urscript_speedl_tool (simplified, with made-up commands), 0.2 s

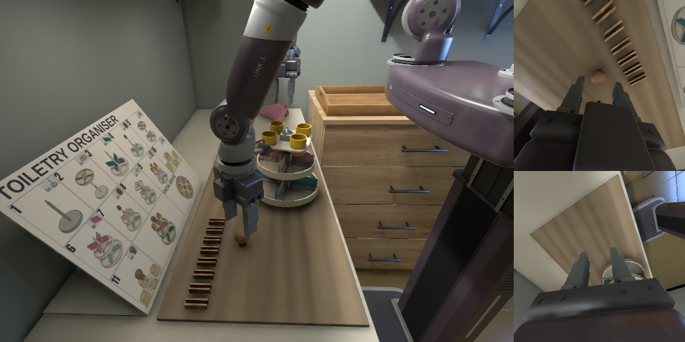R 81 240 835, 0 100 0, 94 0 -34, 40. L -42 370 403, 0 100 0, -67 0 74, 54. Base. Camera 449, -1 52 85, 100 2 0

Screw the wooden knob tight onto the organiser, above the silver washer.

right: speedl(in_tool([0.000, 0.000, 0.000, 0.00, 0.00, 0.00]), a=5)
right: rq_move(147)
left: speedl(in_tool([0.001, 0.000, 0.012, 0.00, 0.00, 0.00]), a=5)
left: rq_move(107)
set_base([0.000, 0.000, 0.00])
